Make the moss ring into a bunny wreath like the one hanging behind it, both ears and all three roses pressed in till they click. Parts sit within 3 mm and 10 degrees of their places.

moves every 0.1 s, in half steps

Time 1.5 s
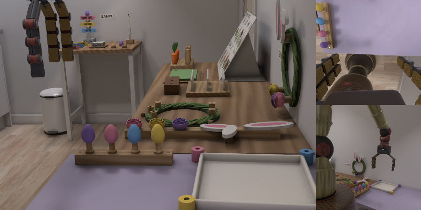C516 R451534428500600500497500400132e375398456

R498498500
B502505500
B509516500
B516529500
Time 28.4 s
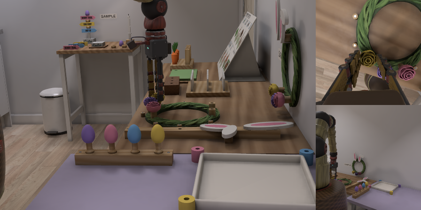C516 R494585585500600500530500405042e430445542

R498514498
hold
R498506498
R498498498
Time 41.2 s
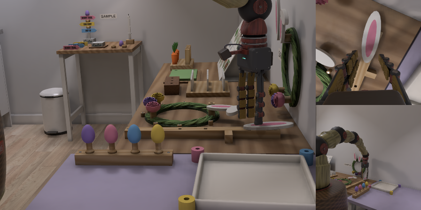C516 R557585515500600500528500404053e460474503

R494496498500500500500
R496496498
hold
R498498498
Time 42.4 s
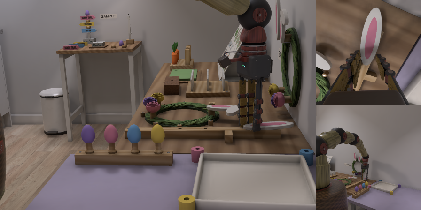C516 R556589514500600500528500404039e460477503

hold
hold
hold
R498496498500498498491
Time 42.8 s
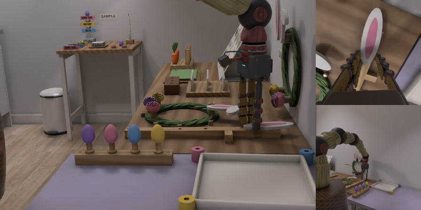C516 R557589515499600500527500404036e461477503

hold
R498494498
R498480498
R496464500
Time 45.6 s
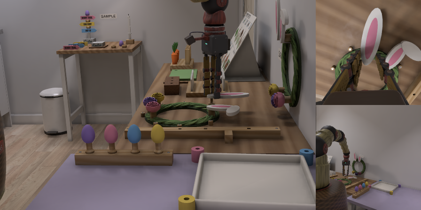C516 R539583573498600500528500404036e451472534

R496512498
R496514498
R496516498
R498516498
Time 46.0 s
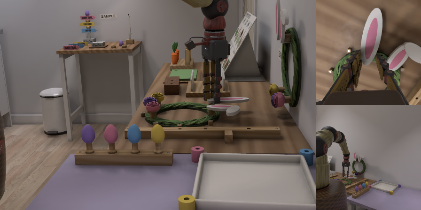C516 R539587573498600500528500404036e451474534

R498514498
R496514496
hold
R496504498500500500500
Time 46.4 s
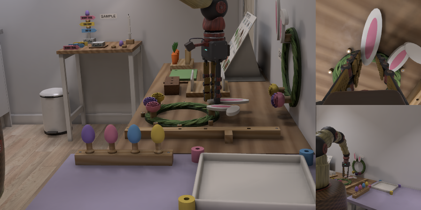C516 R539587573499600500528500404036e452475534

R496496498
R496490496
R496486496
hold
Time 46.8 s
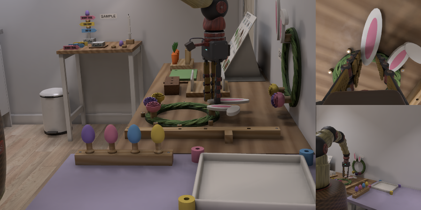C516 R539587573499600500528500404036e451473534

hold
R496492498
hold
hold
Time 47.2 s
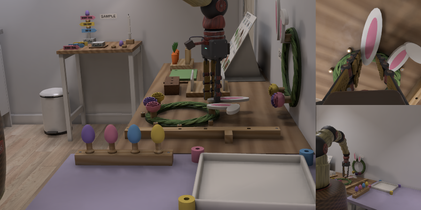C516 R539586573499600500528500404036e451473534

R496500498500500498500
R496506498500502496500
R496514498
R494520498
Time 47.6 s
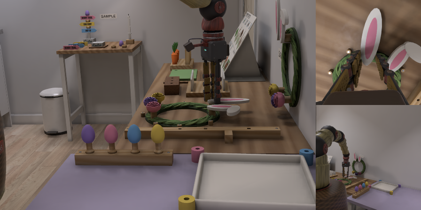C516 R539587573501600500528500404036e451473534

R494520498
hold
hold
R496508498
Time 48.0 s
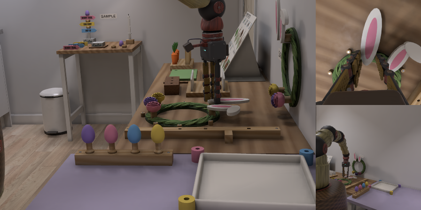C516 R539587573502600500528500404035e451474534

R494498498
R494492498
R494488496
R494486496
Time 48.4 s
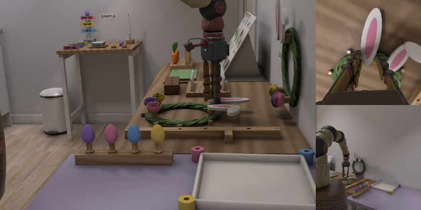C516 R539587574501600500528500404035e450472534

hold
hold
hold
R498496498
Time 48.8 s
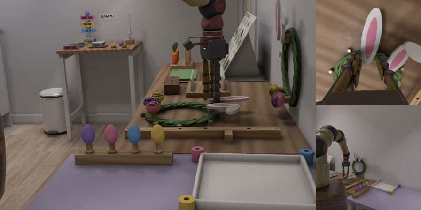C516 R539586573501600500527500404035e450471534

R498498498
R496500498500500500517
R496500498
hold
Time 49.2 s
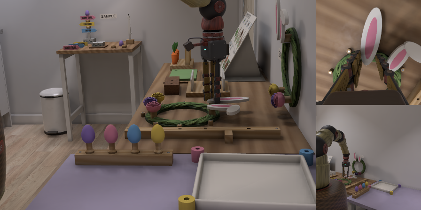C516 R539587573501600500528500404037e450472534

hold
hold
hold
R498494498500500500540
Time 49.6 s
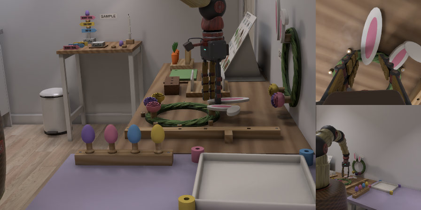C516 R539587573501600500528500404053e450472534

R498480498500500500540
R494462496500502500540
R486436496500508500540
R474416496500516500540
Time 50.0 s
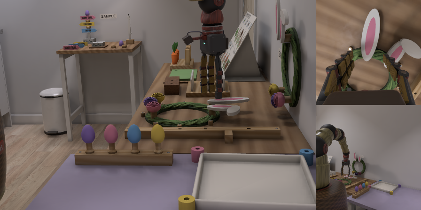C516 R538580573501600500525500403080e449466534

R450418493500522500540
R426432489500526500540
R412446486500528502535
R410454488500526502500
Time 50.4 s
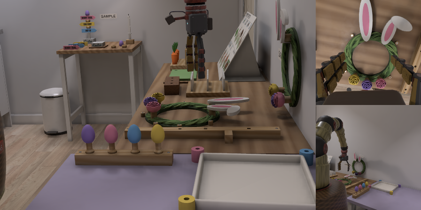C516 R524565571501600500506500400115e438445531

R414460489500524502500
R422464489500524502500
R442472491500518504500
R464482493500510504500
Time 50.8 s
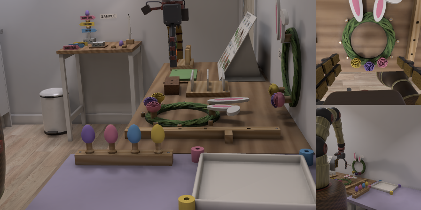C516 R508558569501600500489500401132e428432529

R484490498
hold
hold
hold
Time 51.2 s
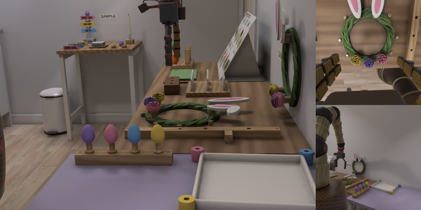C516 R506557569500600500488500401132e427431529

hold
hold
hold
hold
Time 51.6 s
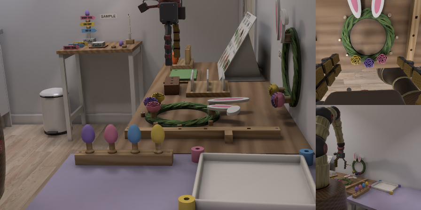C516 R506557569500600500488500401132e427431529

hold
hold
hold
hold
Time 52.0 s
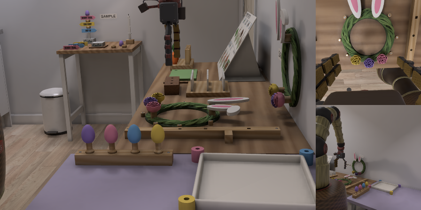C516 R506557569500600500488500401132e427431528

done
